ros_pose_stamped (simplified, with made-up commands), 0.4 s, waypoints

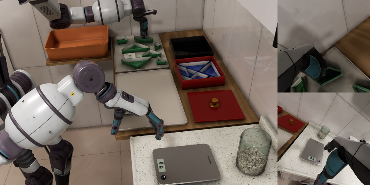R 597 -121 203, 0 0 -100, 97 26 0, 119, tips 21 -14 152, 30 130 154, 6 130 154. L 243 891 36, 2 -7 -100, 32 -95 7, 0, tips 22 -49 153, 34 -67 154, 9 -67 154. Base. Camera 899 -774 864, -32 75 -58, 93 36 -6
right_pose: {position: {x: 0.5969, y: -0.1214, z: 0.2035}, orientation: {x: -0.608, y: -0.794, z: 0.000, w: 0.000}}
right_gripper: {position: 0.1190}
right_thumb: {thumb_x: 0.0213, thumb_y: -0.0136, thumb_z: 0.1519}
right_index: {index_x: 0.0299, index_y: 0.1296, index_z: 0.1536}
right_middle: {middle_x: 0.0058, middle_y: 0.1303, middle_z: 0.1545}
left_pose: {position: {x: 0.2432, y: 0.8914, z: 0.0359}, orientation: {x: 0.986, y: 0.161, z: 0.005, w: 0.035}}
left_gripper: {position: 0.0000}
left_thumb: {thumb_x: 0.0215, thumb_y: -0.0487, thumb_z: 0.1525}
left_index: {index_x: 0.0336, index_y: -0.0666, index_z: 0.1542}
left_middle: {middle_x: 0.0088, middle_y: -0.0673, middle_z: 0.1537}
base: {forward: 0.0000, left: 0.0000, turn_left: 0.000}

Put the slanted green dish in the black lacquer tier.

right_pose: {position: {x: 0.5970, y: -0.1217, z: 0.2038}, orientation: {x: -0.608, y: -0.794, z: 0.000, w: 0.000}}
right_thumb: {thumb_x: 0.0212, thumb_y: -0.0135, thumb_z: 0.1519}
right_index: {index_x: 0.0300, index_y: 0.1295, index_z: 0.1536}
right_middle: {middle_x: 0.0057, middle_y: 0.1302, middle_z: 0.1545}
left_pose: {position: {x: 0.2679, y: 0.8804, z: 0.0934}, orientation: {x: 0.994, y: 0.105, z: 0.000, w: 0.034}}
left_gripper: {position: 0.0002}
left_thumb: {thumb_x: 0.0235, thumb_y: -0.0645, thumb_z: 0.1464}
left_index: {index_x: 0.0316, index_y: -0.0579, index_z: 0.1508}
left_middle: {middle_x: 0.0081, middle_y: -0.0597, middle_z: 0.1504}
base: {forward: -0.0001, left: 0.0002, turn_left: 0.000}
